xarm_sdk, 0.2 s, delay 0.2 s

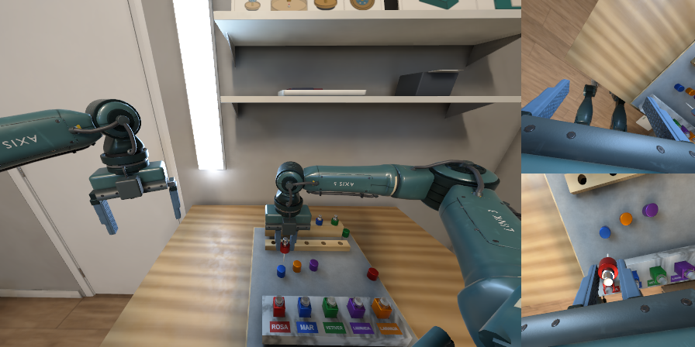R 418 -248 170, 1 -1 -100, -42 -91 0, 27. L 492 62 305, 0 0 -100, 0 -100 0, 110. Base. Camera 114 -38 545, 84 -37 -40, -41 -91 0
right.set_servo_cartesian([417.6, -248.4, 169.8, 179.9, -0.7, -25.0])
right.set_gripper_position(211)
left.set_servo_cartesian([491.7, 61.9, 304.7, 180.0, 0.0, 0.0])
left.set_gripper_position(850)
base.move(0.0, 0.0, 0.0)

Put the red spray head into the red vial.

right.set_servo_cartesian([350.6, -198.4, 169.6, 180.0, -0.3, -25.0])
right.set_gripper_position(163)
left.set_servo_cartesian([491.7, 61.9, 304.6, 180.0, 0.0, 0.0])
base.move(-0.2, 0.0, 0.0)
